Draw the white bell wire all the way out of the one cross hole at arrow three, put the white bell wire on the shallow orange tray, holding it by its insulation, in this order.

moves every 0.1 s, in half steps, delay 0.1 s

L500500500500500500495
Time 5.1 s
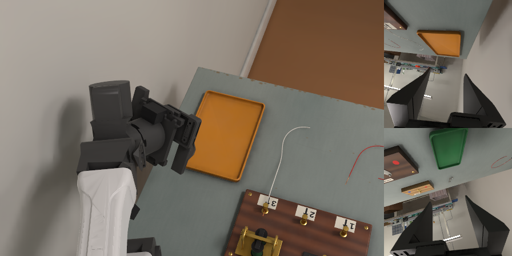C556 R625688317513570571404491527075 L477687370549557565419503559075

L504502497492496497500
L511506491479488491493
L524512485464482484500
L539514480452480480493
L551510476447482473500
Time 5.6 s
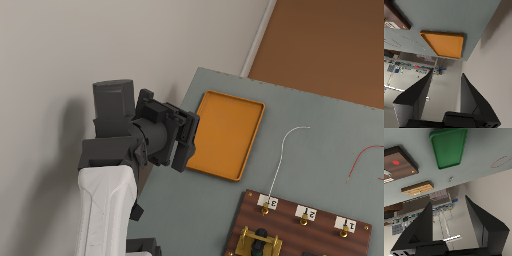C556 R625688317513570571404491527075 L479688369550560562418510557056

L562506473445486469494
L566506470444488467500
L568504470444488467493
L571498478448488466500
L571490494456488467493
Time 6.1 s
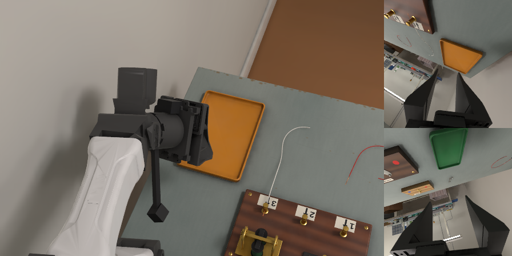C556 R625688317513570571404491527075 L488691366556568547419534547043

L568488502460488467500
L568486506460490467493
L570488508462490467500
L572490507462490465494
L570500502462488467500
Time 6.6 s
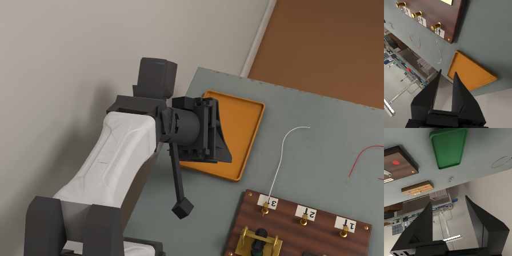C556 R625688317513570571404491527075 L499694363565570529424559527023

L567518498461488469500
L565534494463490473500
L566550486464492478497
L559558477466496484500
L551554476471498488500
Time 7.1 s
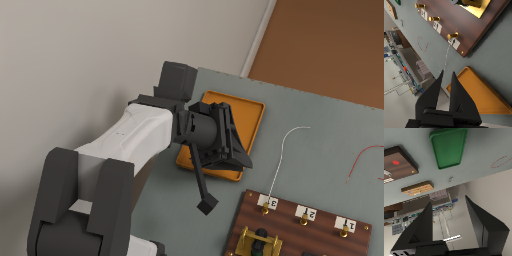C556 R625688317513570571404491527075 L509700361572568516431572508020

L538540484479498491500
hold
hold
L512504499
hold
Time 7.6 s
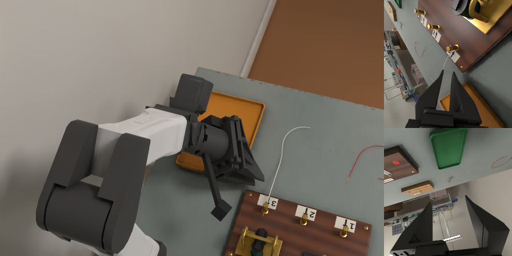C556 R625688317513570571404491527075 L514706359573568510432573500020

L514504498497500494500
L522506501497498490497
L528512505499496492500
L529520510501494494500
L531524512501492494500
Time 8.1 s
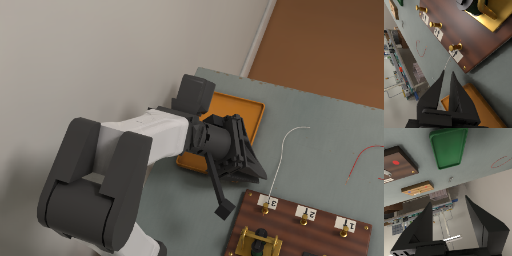C556 R625688317513570571404491527075 L515706359574566511433575500017

L531526514
L530522520502492496500
L532512532506494497497
L532506536
L528506532506498499500
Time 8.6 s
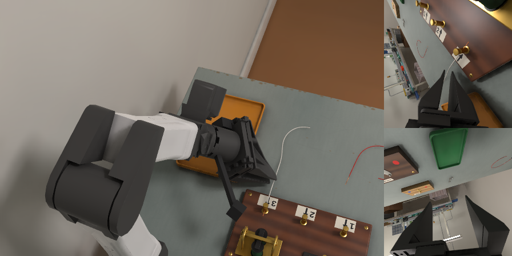C556 R625688317513570571404491527075 L520709361576564512436577499014

L524502531
L522498533
L516498536506496499500
L509498539506492499500
L506500537504492500500
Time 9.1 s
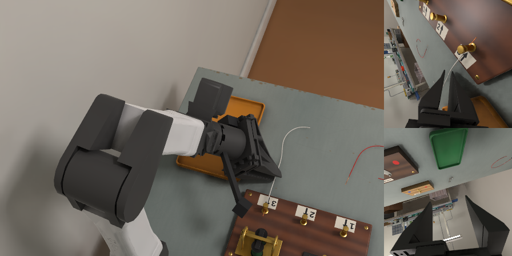C556 R625688317513570571404491527075 L523711362576564512436577499014

hold
hold
L505496527
hold
L503498523
L504500519500498500500
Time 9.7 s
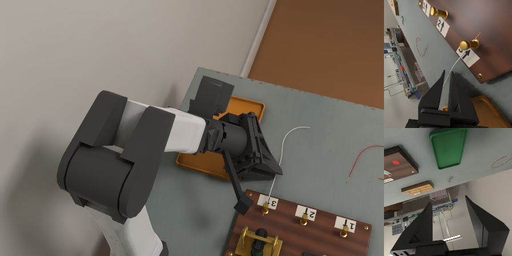C556 R625688317513570571404491527075 L523711364576564513436577499014

L504502519
L506504519500498500497
L504504521
L501504522500496500497
L503502527500496500500
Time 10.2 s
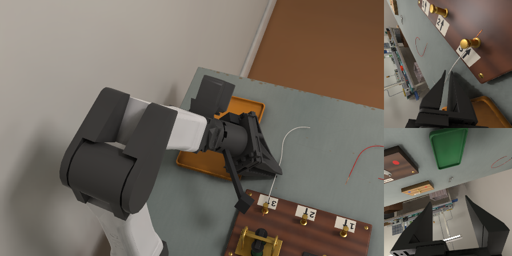C556 R625688317513570571404491527075 L523712365576564512436576498008

L503500527500496500497
L503500527
L503500525
L503502525
L503502525
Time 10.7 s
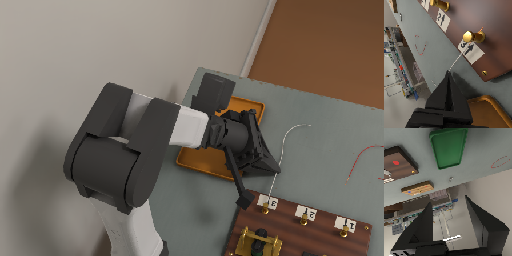C556 R625688317513570571404491527075 L523712367576564513435576498001

L505502527
L505502529
L506502533
L508502537502496498500
L509500539
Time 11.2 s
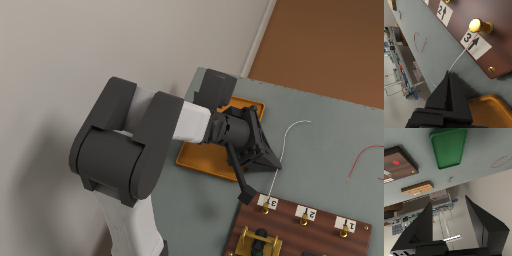C556 R625688317513570571404491527075 L524712369575564513435576497001

L509500541
L509498539
L508498535
hold
hold
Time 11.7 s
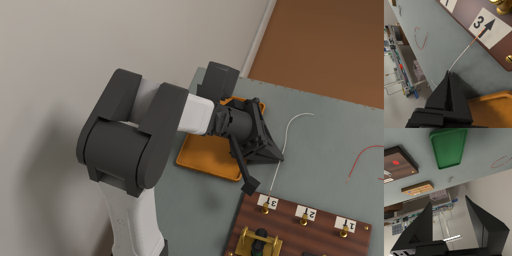C556 R625688317513570571404491527075 L526712374576564514436577498001

hold
hold
L500496516
L498476518498492502500
L495452524494484503500
L488430535496474503500
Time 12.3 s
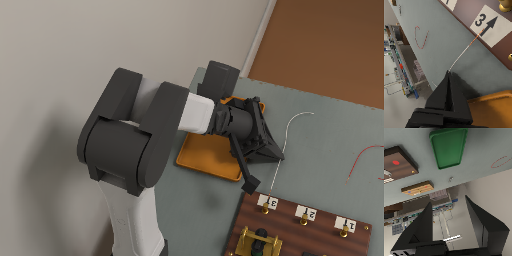C556 R625688317513570571404491527075 L526712374576564514436577497001

L478416548500466502500
L462428546506456499500
L447454540506450497500
L433482524502446498500
L422504513498442500500
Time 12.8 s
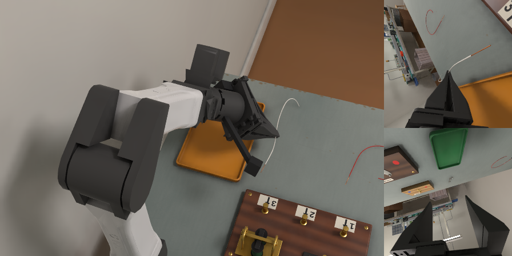C556 R625688317513570571404491527075 L522700380573562528438578488001

L420504515498442500500
L421494523502442498500
L420488529506444497500
L420492527508446497500
L421500521506450499500
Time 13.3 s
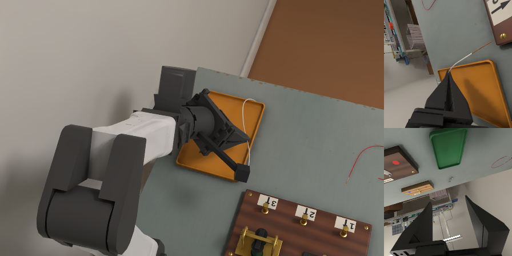C556 R625688317513570571404491527075 L508702380561564547445577468001

L428508516504456498500
L446506514
L466500512504478498500
hold
hold
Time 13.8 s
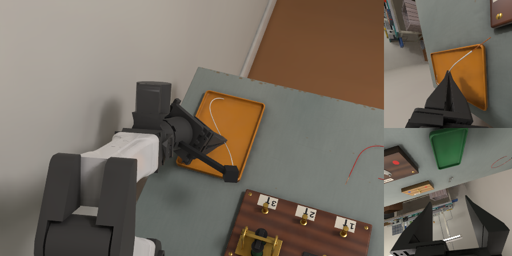C556 R625688317513570571404491527075 L498704381552564557452576457001

hold
hold
hold
L486510512509496505500
L484524516511498507500
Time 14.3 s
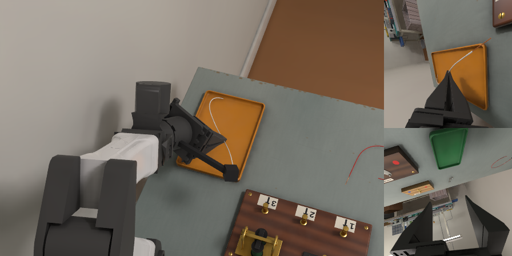C556 R625688317513570571404491527075 L498704381551564557453577457001

L482538516511498509500
L482550514
L480552512505498509500
L480544514505498509500
L482530518
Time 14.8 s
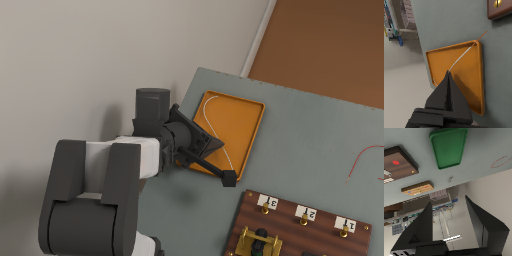C556 R625688317513570571404491527075 L497709382550564558451576458001

L484518518509496507500
hold
hold
hold
hold
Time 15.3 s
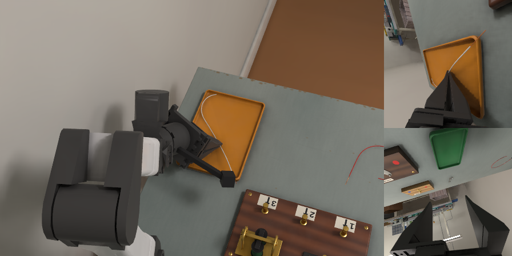C556 R625688317513570571404491527075 L495712384549564560451577459001

hold
hold
L500500500500500500500
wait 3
L498500500500500500512
hold
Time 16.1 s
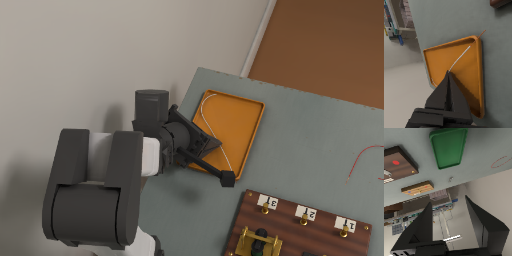C556 R625688317513570571404491527075 L496712384549563560451577459001

L498502498500500502505
L494502483498502504500
L488506464492504503505
L484502452488504503500
L481502443482500502500
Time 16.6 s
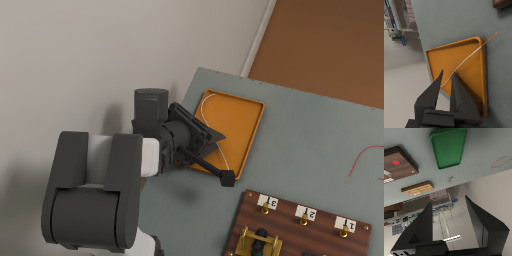C556 R625688317513570571404491527075 L496710384550562560451578461022

L486482452484496502500
L494458467488494501500
L505438478494494501500
L514422488498494502503
L517420496502494500500
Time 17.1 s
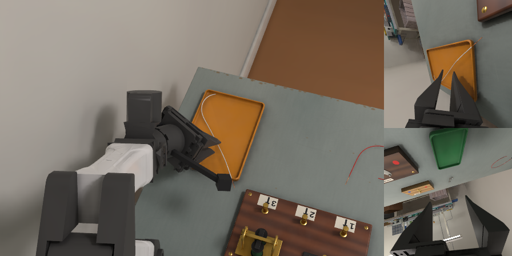C556 R625688317513570571404491527075 L494704378548565559451576457022

L519430494504496500500
L509458491
L503480490494496501500
hold
hold
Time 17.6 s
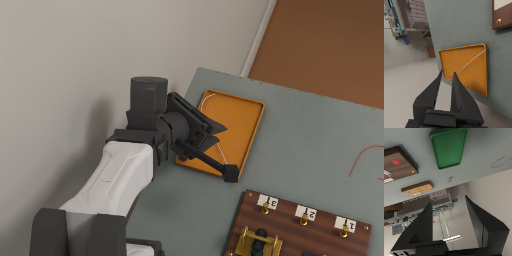C556 R625688317513570571404491527075 L497695378549562561451578461025

hold
L500488502500496500500
hold
hold
hold
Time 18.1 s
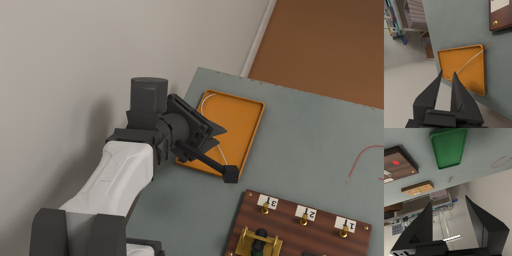C556 R625688317513570571404491527075 L497695377549563560451577459025

hold
hold
hold
hold
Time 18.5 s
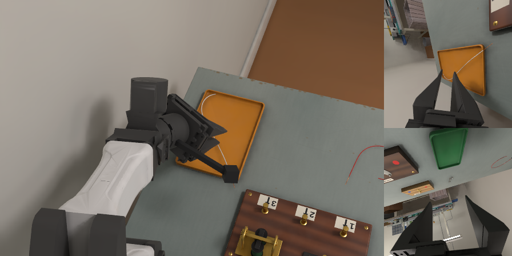C556 R625688317513570571404491527075 L497695377549563560451577459025

hold
hold
hold
hold
hold
hold
hold
hold
hold
hold
hold
hold
L500488504
done
